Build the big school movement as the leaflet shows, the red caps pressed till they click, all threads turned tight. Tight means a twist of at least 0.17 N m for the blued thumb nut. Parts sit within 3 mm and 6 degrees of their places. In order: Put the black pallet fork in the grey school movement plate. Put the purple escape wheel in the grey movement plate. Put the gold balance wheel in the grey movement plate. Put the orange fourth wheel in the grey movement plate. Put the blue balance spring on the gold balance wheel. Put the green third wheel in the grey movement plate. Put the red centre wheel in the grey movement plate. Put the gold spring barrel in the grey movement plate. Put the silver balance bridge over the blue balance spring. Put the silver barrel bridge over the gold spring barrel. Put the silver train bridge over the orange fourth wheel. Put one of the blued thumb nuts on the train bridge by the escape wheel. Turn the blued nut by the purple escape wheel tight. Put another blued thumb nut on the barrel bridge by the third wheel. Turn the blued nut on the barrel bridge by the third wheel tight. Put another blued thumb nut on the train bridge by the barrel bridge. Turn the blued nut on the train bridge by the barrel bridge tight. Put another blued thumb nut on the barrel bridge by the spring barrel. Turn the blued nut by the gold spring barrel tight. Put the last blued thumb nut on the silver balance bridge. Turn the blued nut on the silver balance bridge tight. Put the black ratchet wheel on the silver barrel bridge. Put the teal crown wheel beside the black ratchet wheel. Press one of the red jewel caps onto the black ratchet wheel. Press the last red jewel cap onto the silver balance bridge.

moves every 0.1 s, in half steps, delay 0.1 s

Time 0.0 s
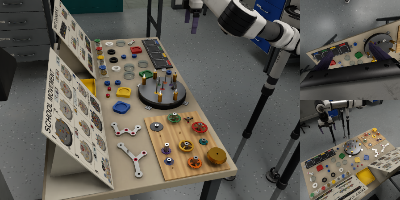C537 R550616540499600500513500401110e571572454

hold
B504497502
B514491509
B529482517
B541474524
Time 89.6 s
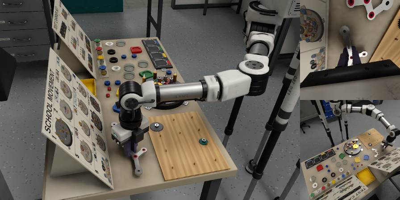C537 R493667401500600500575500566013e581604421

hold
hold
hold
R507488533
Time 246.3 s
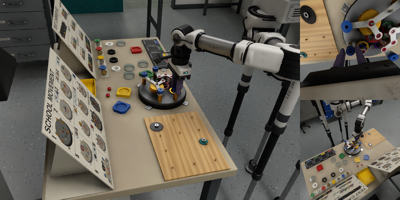C537 R534654472500600500457500590031e606589417

R500498500500374500500
R500500500500382500469
R501500498500422500500
hold
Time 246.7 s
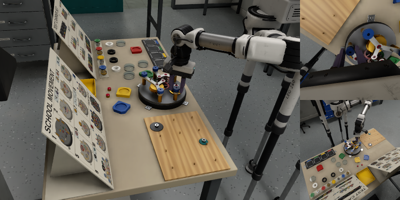C537 R534654471500600500404500526031e606581419

R500500500
hold
hold
R500500500498508499500
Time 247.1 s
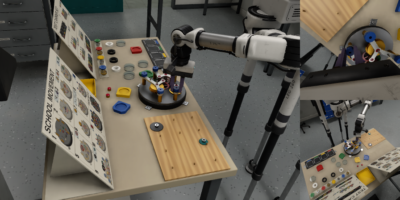C537 R534654471500600500403500524022e607581419

R500500500500548500500
R500500500500592500500
R500500500500620500500
R502500501502626501500
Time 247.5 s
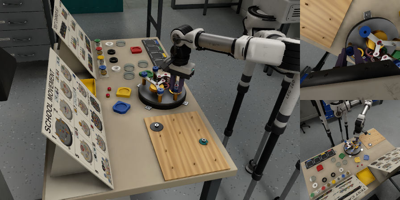C537 R534654471500600500421500561022e606583419

R502500501502626501500e501540488
R503500500502626501500
R503500500502626501500
R503500500502626501500
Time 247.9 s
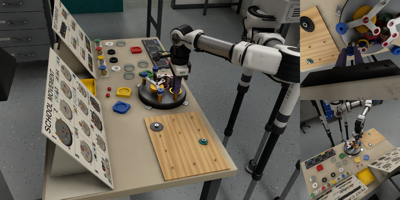C537 R533654472500600500506500600022e605592417

R501500498502624501500
R502500497502624501500
R502500497502626501500
R502500497502626501500
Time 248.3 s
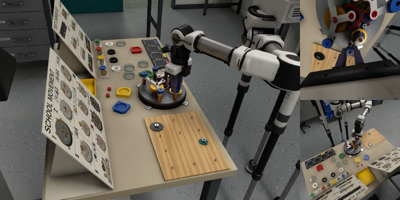C537 R534654472500600500572500569022e605596416

R501500496500626500500
R501500496500626500500e497528498
R501500496500624500500
R499500494500624503500
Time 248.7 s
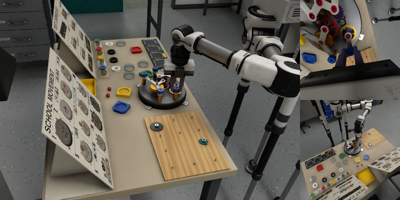C537 R534654472500600500598500479022e604602415

R498500496500626503500
R498500496500626503500
R498500496500624503500
R497500498500624503500
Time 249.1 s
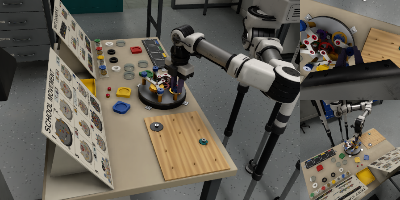C537 R534654472501600500557500418022e604605415

R497500498500626503500
R497500498500620503500
R497500498500580503500
hold
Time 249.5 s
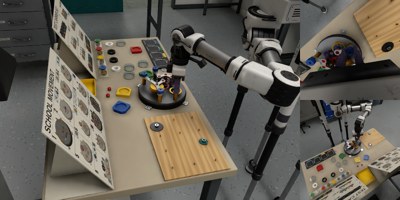C537 R534654472500600500476500403023e603609415

hold
R498500499500504500500
hold
hold
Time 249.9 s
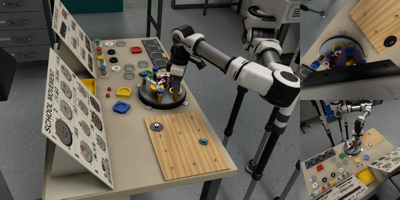C537 R534654472500600500473500404023e603609415

R498500499500502500510
R498500499500502500508
hold
hold
R500500500500500500500
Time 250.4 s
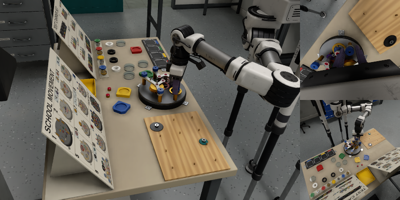C537 R534654471500600500472500404031e603609415

hold
R498488499e498500499
R498468496500498500500
R491462483500486500500e506468499
R479472461500468500497e514444501
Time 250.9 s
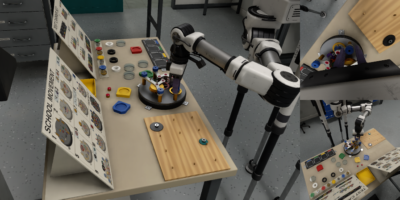C537 R534651471500600500472500404031e603609415

R466496439500442500500e517458501
R459516426500416500500e516480499
R458534420500398500500
R458542420498390499500
